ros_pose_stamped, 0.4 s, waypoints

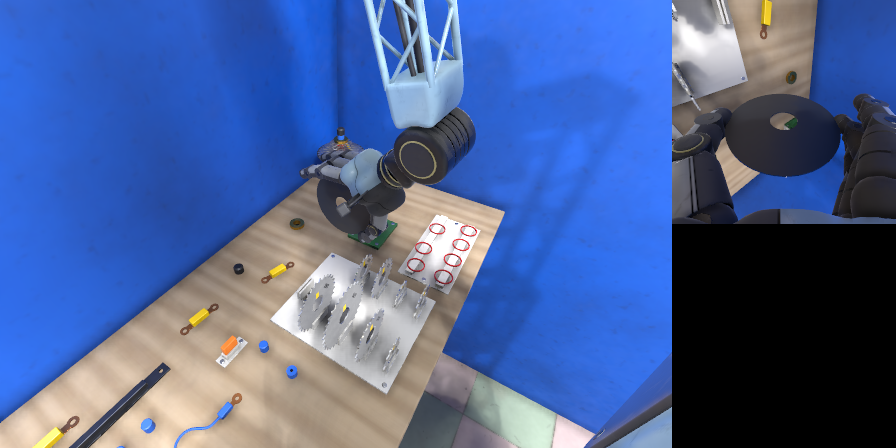R 648 -17 170, 66 9 -75, 72 21 66, 134, tips 0 -80 177, 30 94 176, 0 77 179, -30 99 175. Camera 184 282 597, 64 -39 -66, -53 -85 -1
pose: {position: {x: 0.6481, y: -0.0165, z: 0.1699}, orientation: {x: 0.573, y: 0.738, z: 0.255, w: 0.249}}
gripper: {position: 0.1337}
thumb: {thumb_x: 0.0000, thumb_y: -0.0799, thumb_z: 0.1766}
index: {index_x: 0.0303, index_y: 0.0944, index_z: 0.1765}
middle: {middle_x: 0.0000, middle_y: 0.0771, middle_z: 0.1788}
ring: {ring_x: -0.0303, ring_y: 0.0994, ring_z: 0.1747}

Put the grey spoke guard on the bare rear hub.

pose: {position: {x: 0.6553, y: -0.0410, z: 0.1783}, orientation: {x: 0.669, y: 0.596, z: 0.403, w: 0.188}}
gripper: {position: 0.1188}
thumb: {thumb_x: 0.0000, thumb_y: -0.0662, thumb_z: 0.1794}
index: {index_x: 0.0303, index_y: 0.0950, index_z: 0.1765}
middle: {middle_x: 0.0000, middle_y: 0.0545, middle_z: 0.1817}
ring: {ring_x: -0.0303, ring_y: 0.0999, ring_z: 0.1745}
